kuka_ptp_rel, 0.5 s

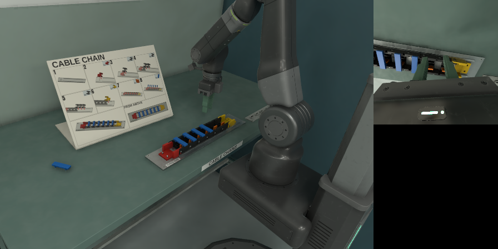R joints -4 26 113 1 41 -17, 405 -39 87, 0 1 -100, 35 -94 -1, 32. Torso joints 478. Base. Camera -262 686 593, 63 -59 -52, -65 -76 8

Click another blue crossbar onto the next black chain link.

PTP_REL {A1 12.93, A2 10.21, A3 -18.85, A4 -0.38, A5 8.73, A6 -41.12}
